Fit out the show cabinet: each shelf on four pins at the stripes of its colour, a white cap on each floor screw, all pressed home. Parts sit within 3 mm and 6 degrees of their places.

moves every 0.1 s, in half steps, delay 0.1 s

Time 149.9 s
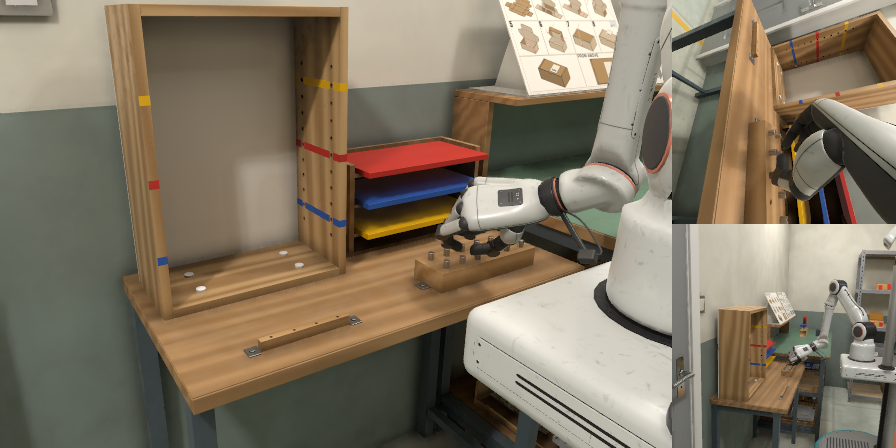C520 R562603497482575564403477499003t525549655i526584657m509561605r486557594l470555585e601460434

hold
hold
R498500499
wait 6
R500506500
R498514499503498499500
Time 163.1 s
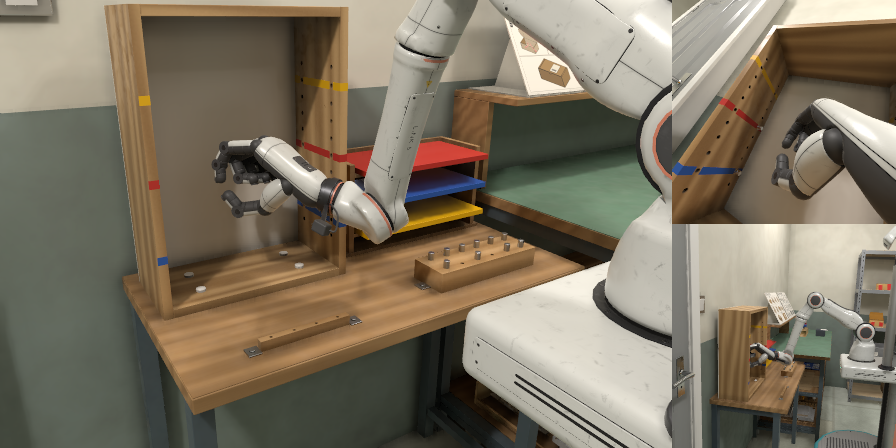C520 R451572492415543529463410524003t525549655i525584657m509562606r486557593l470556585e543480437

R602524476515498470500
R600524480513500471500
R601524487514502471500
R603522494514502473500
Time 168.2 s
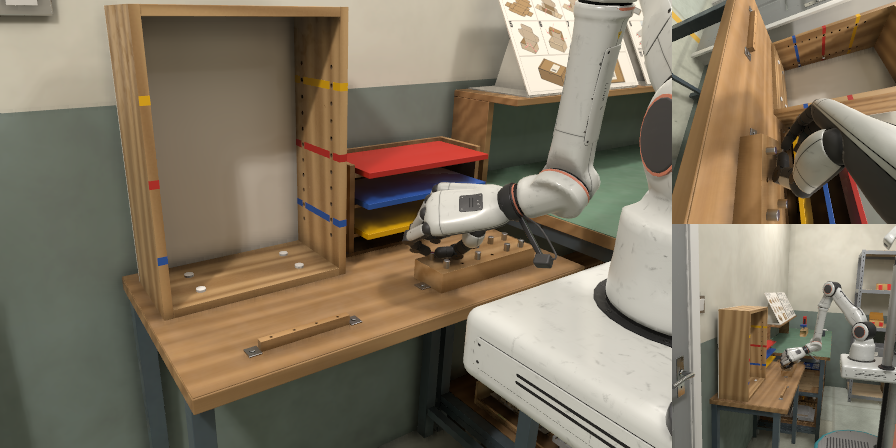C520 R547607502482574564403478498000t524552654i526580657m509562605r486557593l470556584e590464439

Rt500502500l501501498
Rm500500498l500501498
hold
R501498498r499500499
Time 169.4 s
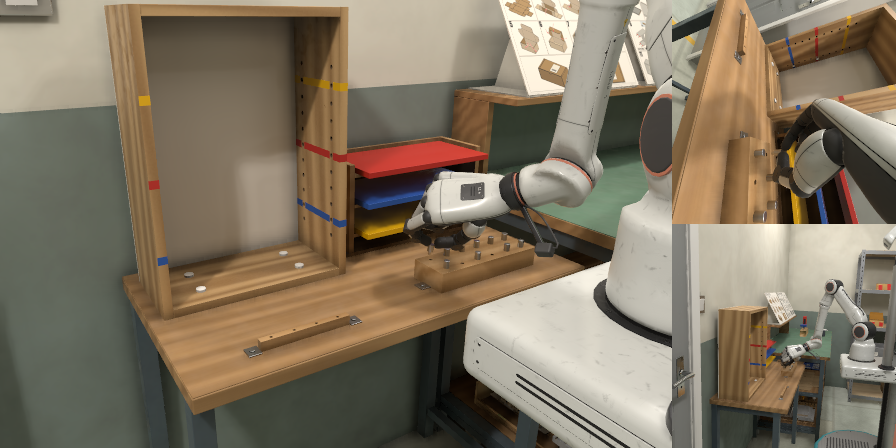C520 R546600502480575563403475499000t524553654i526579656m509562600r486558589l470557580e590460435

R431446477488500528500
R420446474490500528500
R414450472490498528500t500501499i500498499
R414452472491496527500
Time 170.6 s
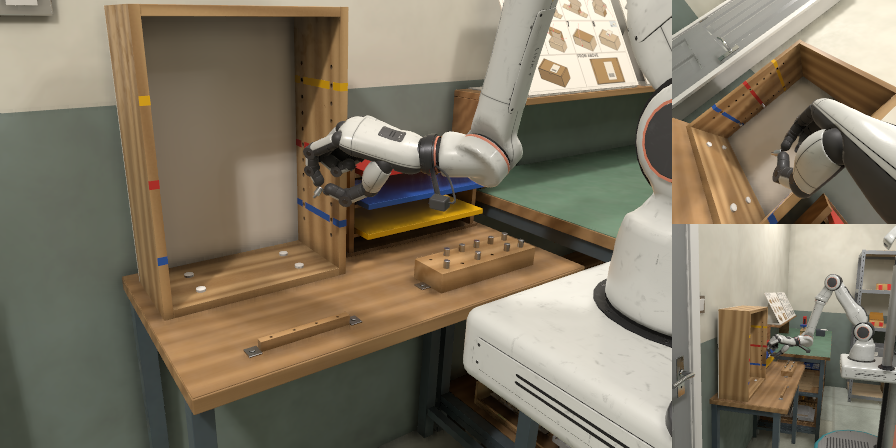C520 R493569487439566544429430508000t524553654i526578657m509562600r486558589l470557580e569454425

R413448506489496526500
R412450512489496526500
R414448518488498528500
R415446520487498529500
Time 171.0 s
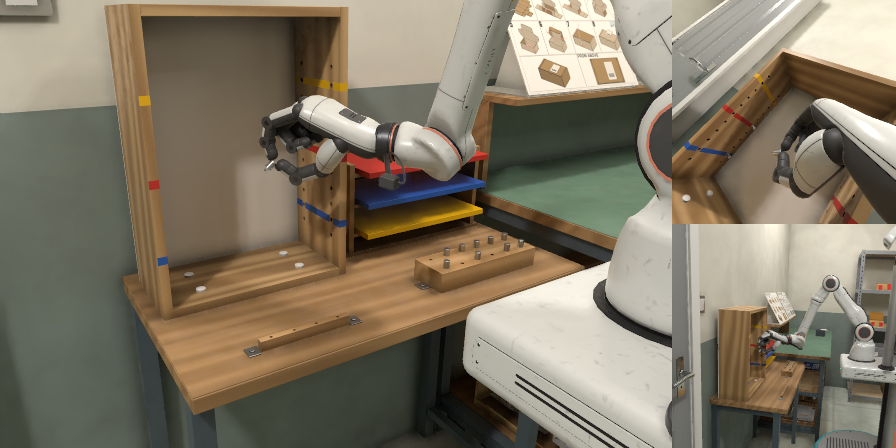C520 R471556488425557535444418514000t524553654i526578657m509562600r486558589l470557580e561456424

R417448521487498529500
R416448523486500529500
R414448522485500530500
R416448523485500530500
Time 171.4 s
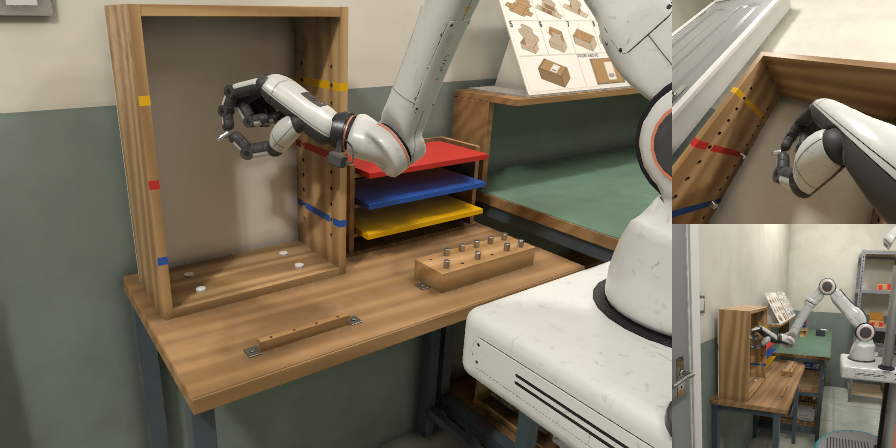C520 R451545492414543528462410523000t524553654i526578657m509562600r486558589l470557580e553461426

R416452523484498532500
R420454518483498534500
R432464512484500532500
R441474505486500529500
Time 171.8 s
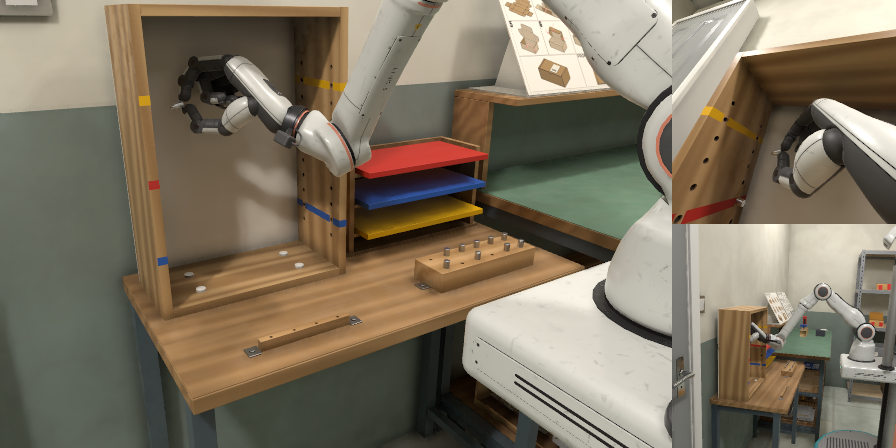C520 R432533497406525521483408534000t524553654i526578657m509562600r486558589l470557580e542469427

R457486499487500525500
R471494496488500519500
R483498493493500510500
R490498493
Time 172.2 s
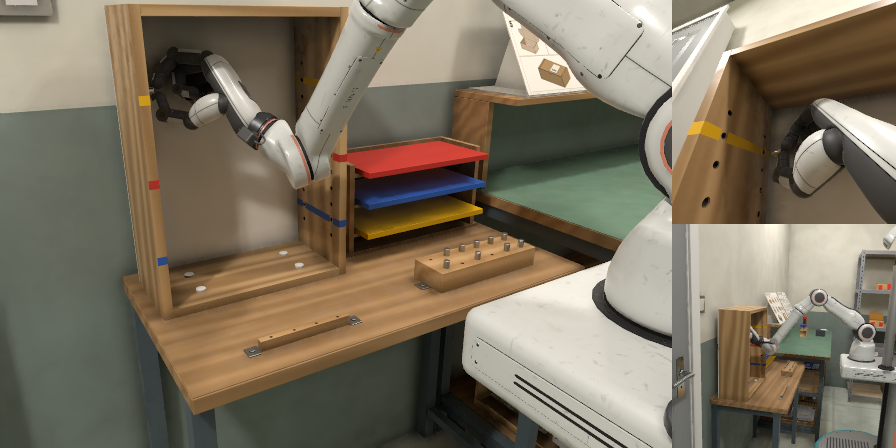C520 R421529497402511518498410543000t524553654i526578657m509562600r486558589l470557580e534477428

R495498496
hold
R503498499
hold
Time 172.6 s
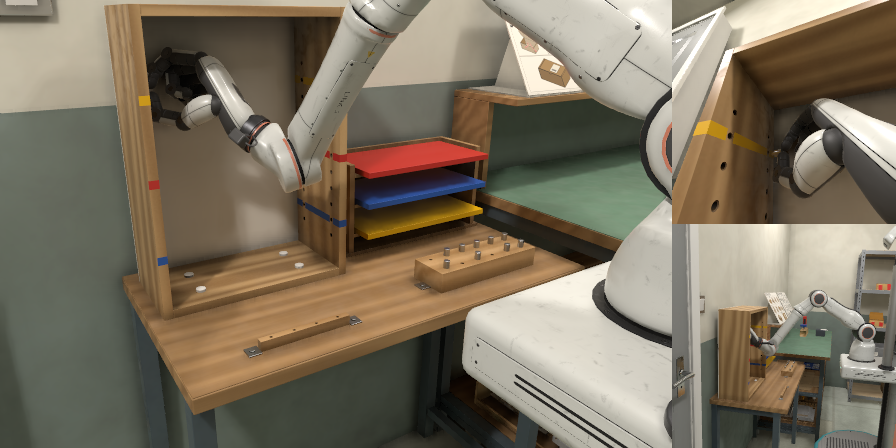C520 R419529496402509518500410544000t524553654i526578657m509562600r486558589l470557580e533478427

hold
hold
hold
R504496500
R506496501
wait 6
R502494496
R501492494
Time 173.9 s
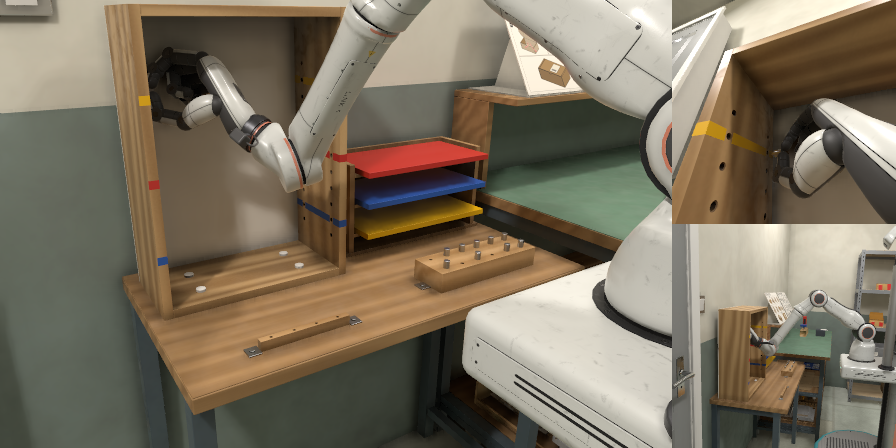C520 R420529496402509518500410544000t524553654i526578657m509562600r486558589l470557580e533478427

R501494494
R500498496
R498498495
R496498494
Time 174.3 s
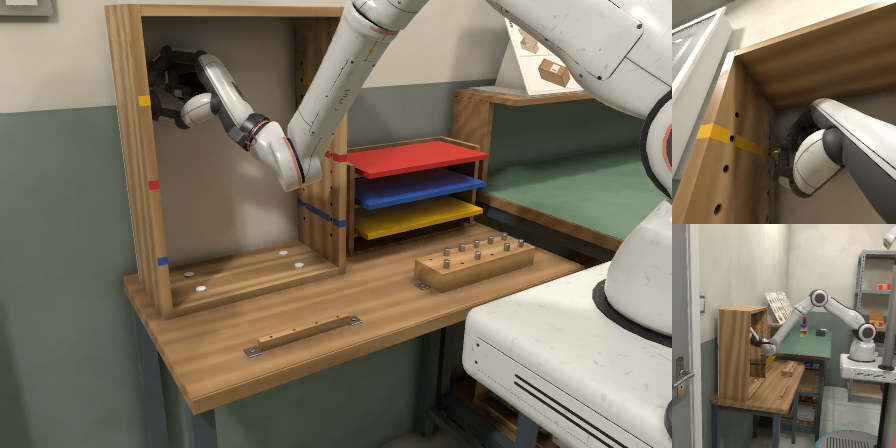C520 R419528495402509518500410544000t524553654i526578657m509562600r486558589l470557580e533478426

R495496496
R495496496
Rt500501500
hold
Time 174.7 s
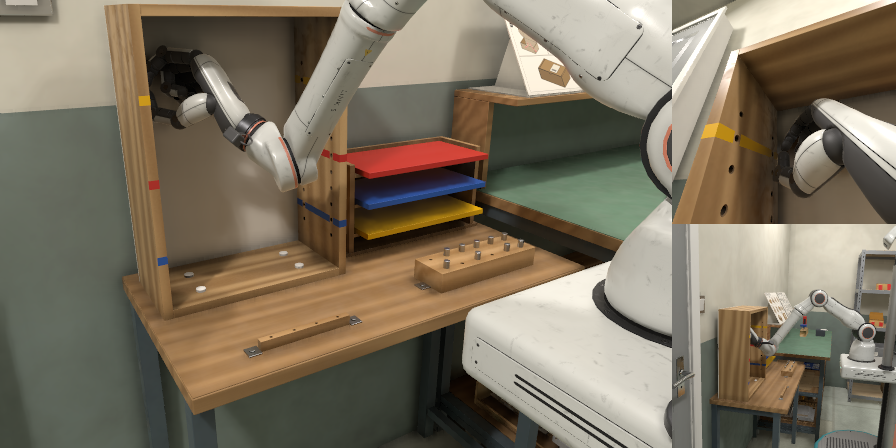C520 R417528494402509518500410544000t524553654i526577656m509562600r486558589l470557580e532478426

R503498499t500501501i500499501m499500506r500499505l501499504
Rt500504501i500496501
Rr500500504
Rt500505500
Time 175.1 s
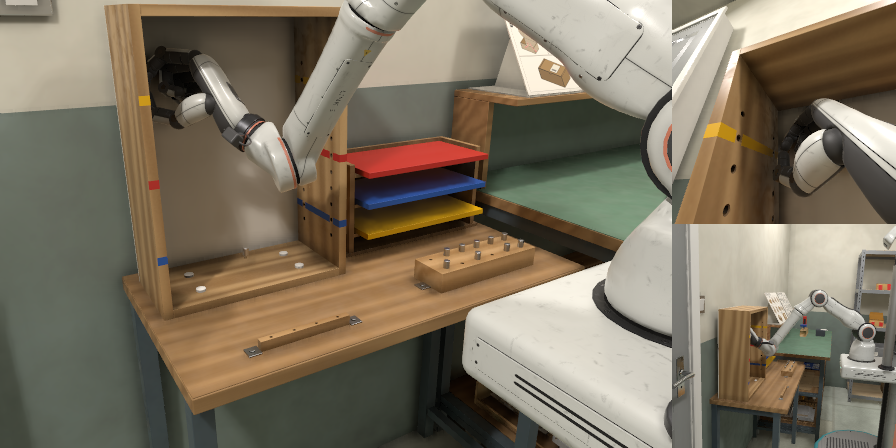C520 R417528494402509518500410544000t525555655i526577657m509561604r486557592l470556583e532478426

Rt500501499i501497498m500501500r500500499
Rt500501499m500501498r500500498l500500498
R501498498t500502499i501496498m500500496r500501496l500500497
R498498495m500500496r500500496l500500496
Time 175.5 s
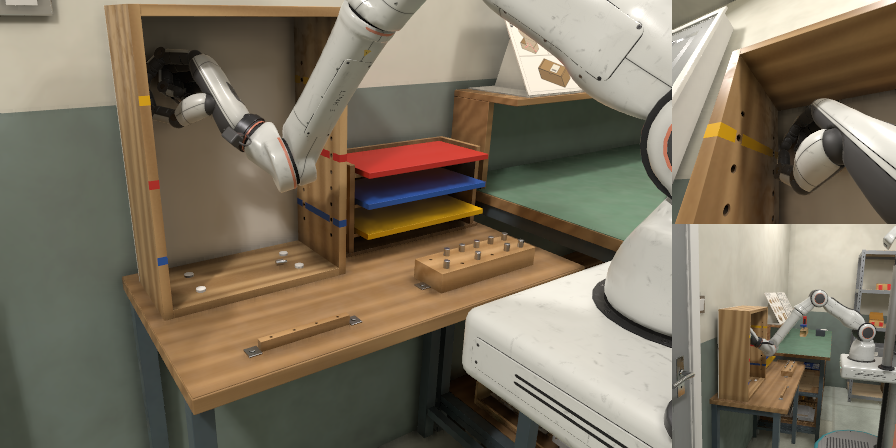C520 R417528494402509518500410544000t524557655i527575657m509561605r486557593l470556584e532478426

R496498494m500500496r500501496l501501497
R494498493t500502499m500501496r500501497l501501497
R496498494
Rr500501498
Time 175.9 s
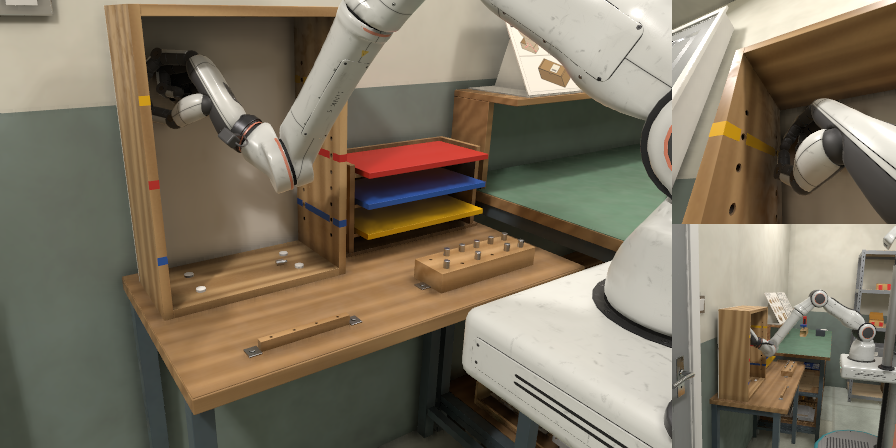C520 R416528493402509518500410544000t524557655i527574657m509562599r486558588l470557579e531478425

Rm500500499
hold
hold
R509498504t500501499i501498499
R517498507
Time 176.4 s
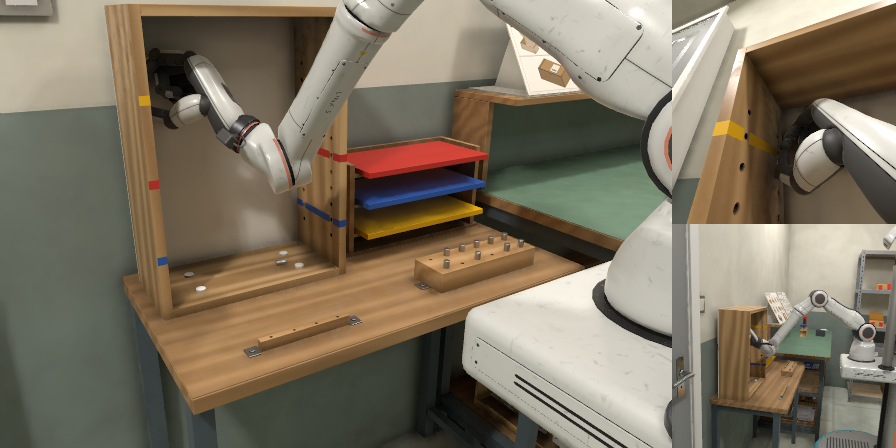C520 R415528493402509518500410544000t524557655i527574657m509562597r486559586l470557578e531478425

R526496511499502497500t500497499i500503499m500500502r500500502l500500501
R529498513499508493500t500491501i499511500m500499506r500500503l501499503
R530502511499514487500t500487501i499515500m500500508r499501505l500499506
R530510506499518478500t500489500i498513500m500500503r500500503l501498504
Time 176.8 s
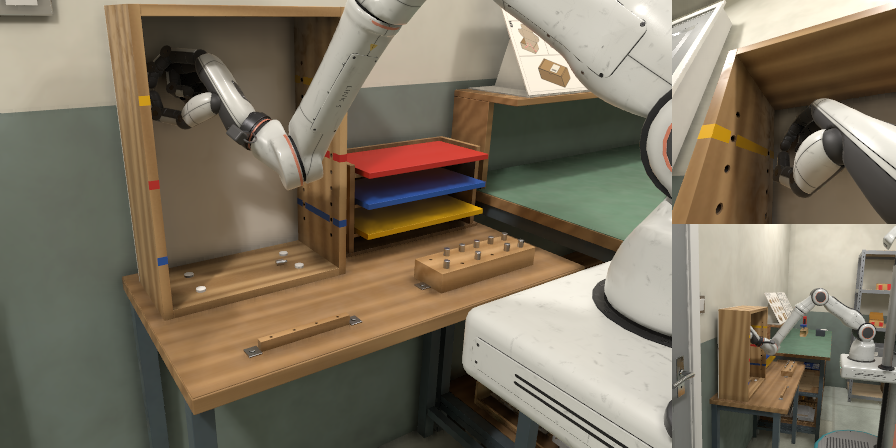C520 R421529495403513522498411545000t524551655i527581657m509562601r486558589l470556580e534476425

R530520502498522473500m500500503r500500503l500500503
R533530499497522471500i499502500r500499502l500500501
R533540499496522470500t500500501i499499500
R532542503496522470500t500501501r500499502
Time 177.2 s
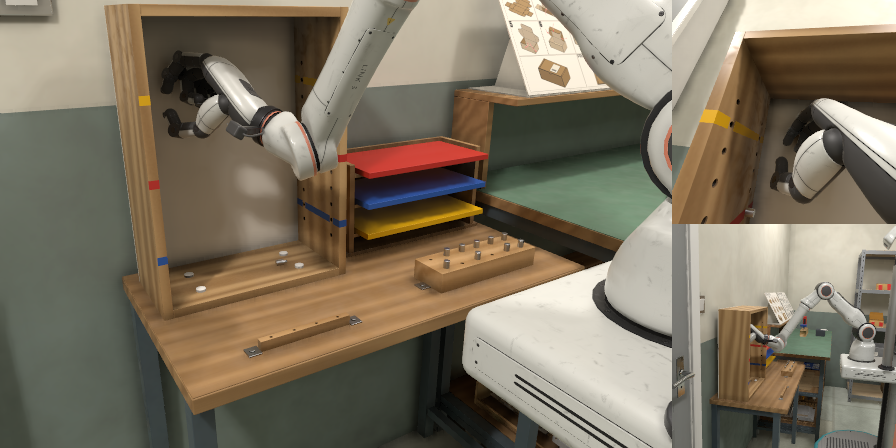C520 R427535497412532536488413548012t524543654i525591657m509562605r486558592l470556584e538467420

R531546504494522469500t500501500r500499501
R531548504494522469500
R533552505494522469500
R533554505494520467500
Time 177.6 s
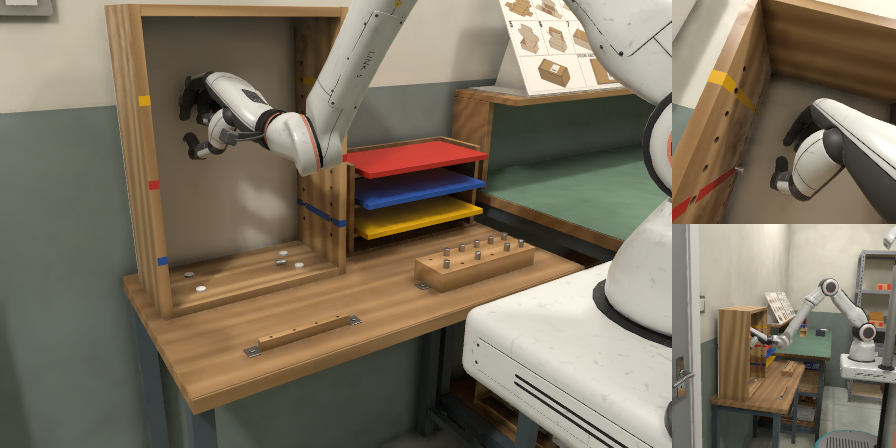C520 R435548499429552547477419554011t524544655i525590657m509562605r486557594l469555584e540462415

R533554505494518467500
R534554506492520468500
R536556507492520468500
R535554509492518468500
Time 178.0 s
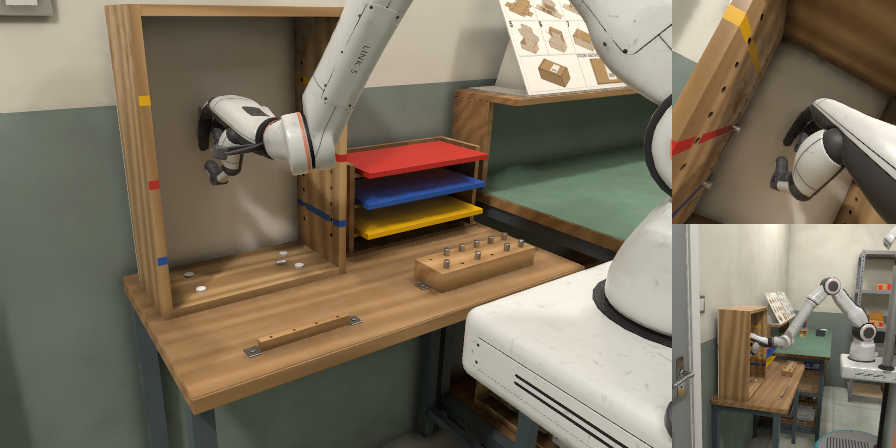C520 R443561500451569553468429563011t524544655i525590657m509562605r486557594l469555584e540460411

R537554511491516466500
R537556509491516466500
R537556509490516467500
R539556510488514467500
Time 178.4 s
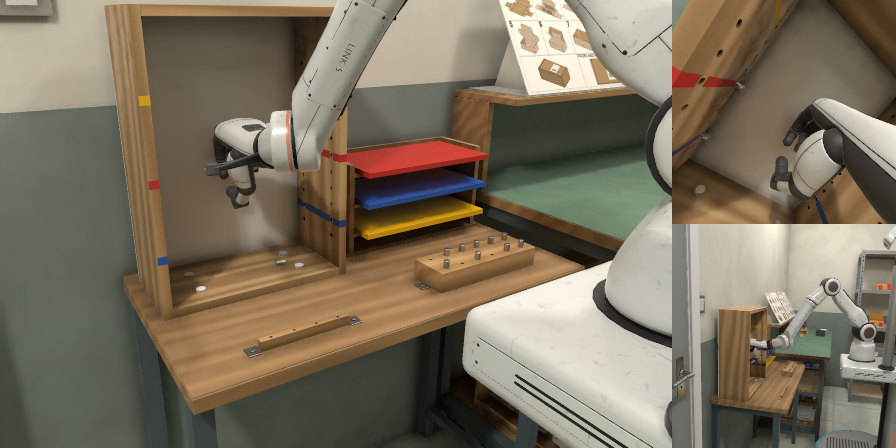C520 R452575503476582551460443572011t524544655i525590657m509562605r486557594l469555584e538461411

R541554511488512467500
R541556511486512466500
R539556510486510468500
R537552511487508470500
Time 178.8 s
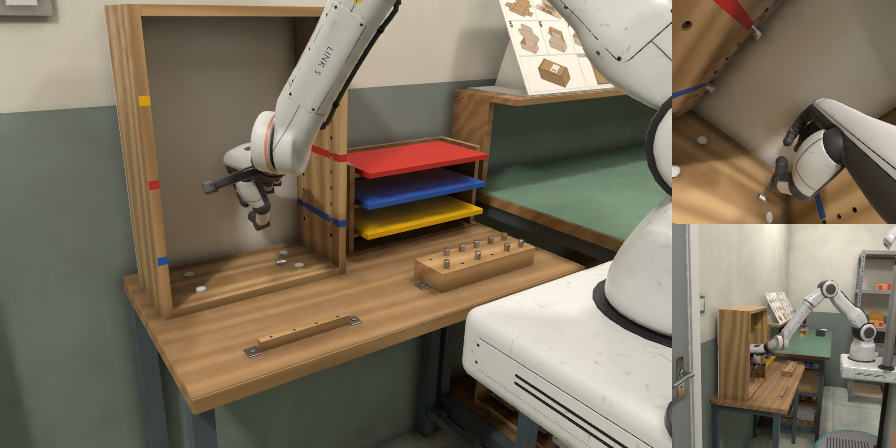C520 R461589505502590543455462581011t524544655i525590657m509562605r486557594l469555584e535464412

R535548511487508470500
R530548511486508472500
R524542510487506475500
R520538509486504477500
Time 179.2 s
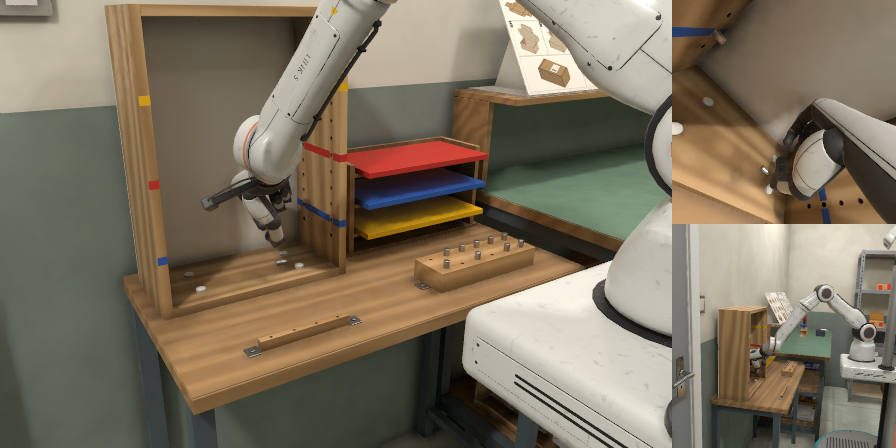C520 R469600506523592532454481587011t524544655i525590657m509561605r486557594l469555584e531470416

R513528506488502482500
R506520501490500487500
R503514499
R503510499
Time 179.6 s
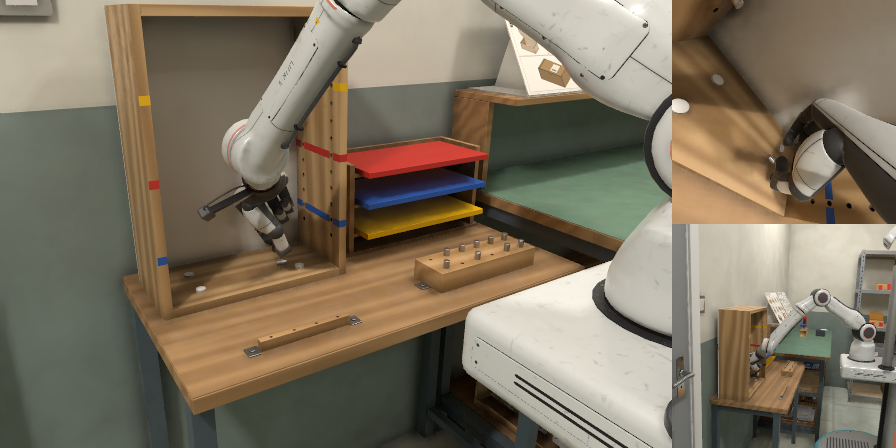C520 R471607507535591524454495588011t524544655i525590657m509562605r486557594l469555584e528476419

R503506499500500500500
hold
R502500501
hold
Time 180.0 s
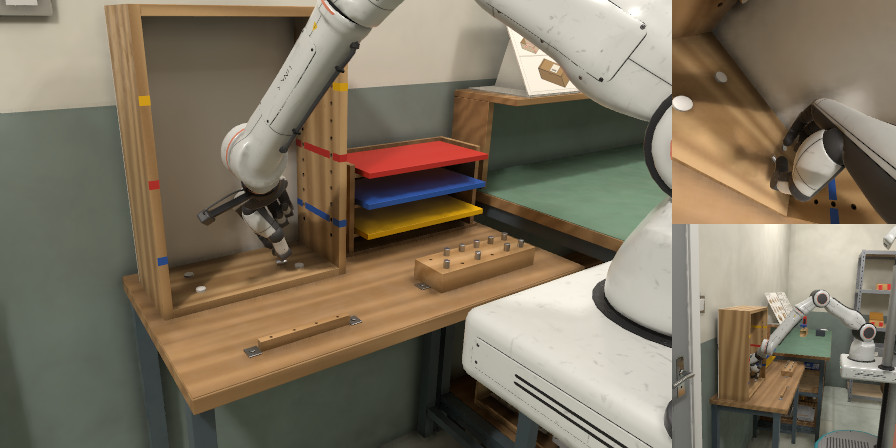C520 R471608507535591524454495588011t524544655i525590657m509562605r486557594l469555584e527478420

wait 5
R507502499500506500500
R512506497500510500500
R514508497500512500500
R512508498500512500500
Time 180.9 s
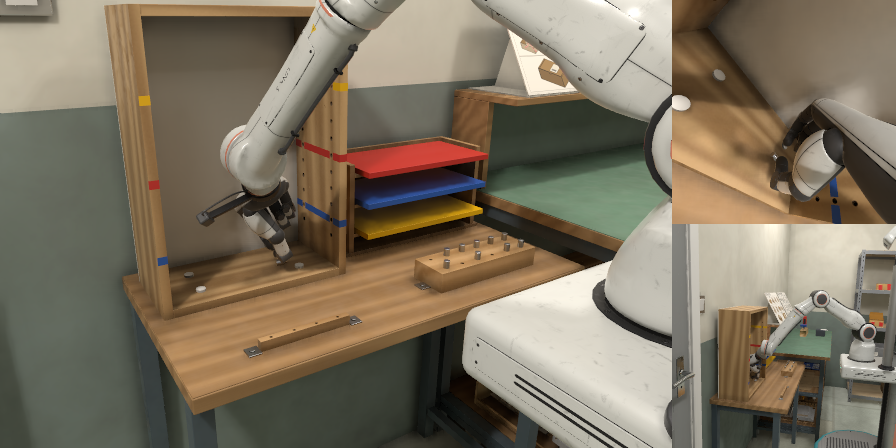C520 R472609507536591522457495590011t524544655i525590657m509562605r486557594l469555584e527479420

R507510499500508500500
R504514500
R504514500
R502512501
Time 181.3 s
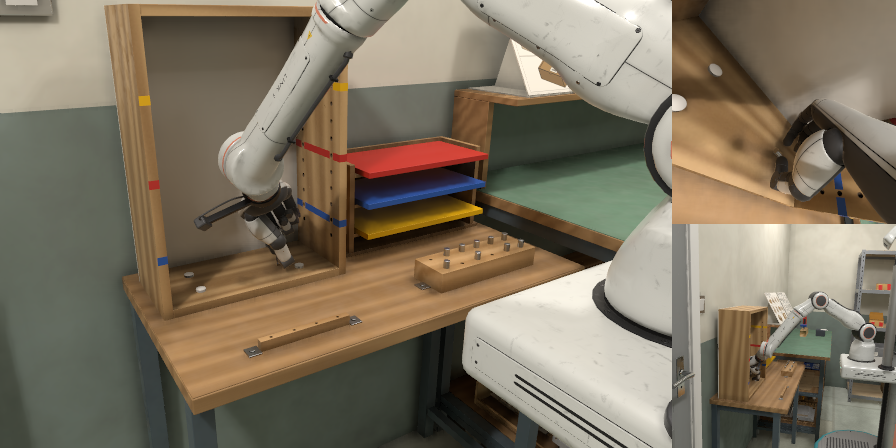C520 R474612506537591520463495593011t524544655i525590657m509562605r486557594l469555584e526481421

R500506500
R503502499
R503500499
hold
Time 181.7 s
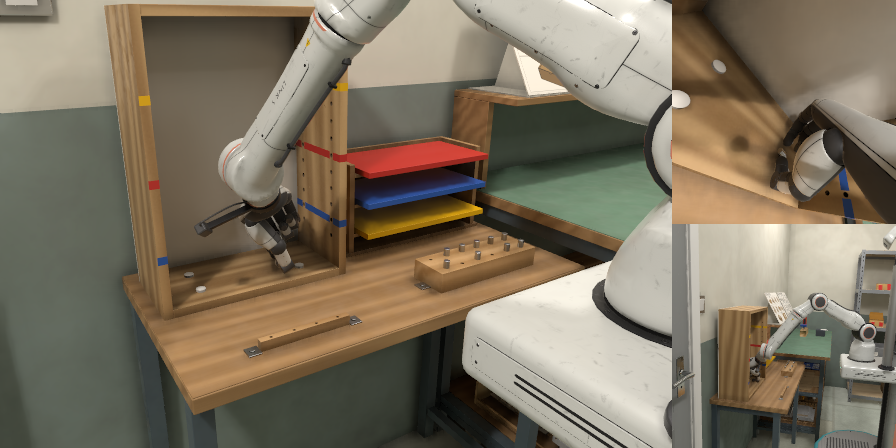C520 R474614506537591520463495593011t524544655i525590657m509562605r486557594l469555584e525482421

hold
Rt500502500i500497500
Rt500504500i501495500
Ri501495500
Rt500503500i501494500
